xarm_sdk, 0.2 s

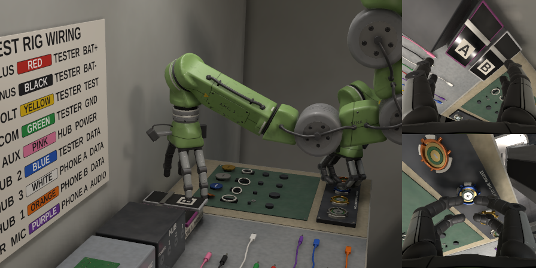R 261 -95 832, 3 14 -99, -98 21 0, 15, tips 18 -16 131, 18 15 131, -18 15 130, -18 -15 130. L 434 357 932, 1 0 -100, 88 -48 1, 126, tips 18 74 147, 18 -74 147, -18 -74 147, -18 74 147. Base. Camera -363 1279 1412, 61 -74 -29, -77 -64 2
right.set_servo_cartesian([261.3, -95.1, 831.9, 180.0, 8.0, -102.3])
right.set_gripper_position(99)
right.move_thumb(18.4, -15.5, 130.8)
right.move_index(18.4, 15.2, 130.9)
right.move_middle(-18.4, 15.0, 130.4)
right.move_ring(-18.4, -15.0, 130.1)
left.set_servo_cartesian([433.7, 357.4, 932.2, 179.6, 0.0, 61.3])
left.set_gripper_position(850)
left.move_thumb(18.4, 74.0, 146.6)
left.move_index(18.4, -74.1, 146.5)
left.move_middle(-18.4, -74.1, 146.5)
left.move_ring(-18.4, 74.1, 146.5)
base.move(0.0, 0.0, 0.0)

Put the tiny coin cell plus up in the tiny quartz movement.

right.set_servo_cartesian([274.7, -76.2, 842.4, 180.1, 8.0, -99.2])
right.set_gripper_position(95)
right.move_index(18.4, 15.3, 130.8)
right.move_middle(-18.4, 14.7, 130.5)
right.move_ring(-18.4, -15.3, 130.2)
left.set_servo_cartesian([433.7, 357.4, 932.3, 179.5, 0.0, 61.3])
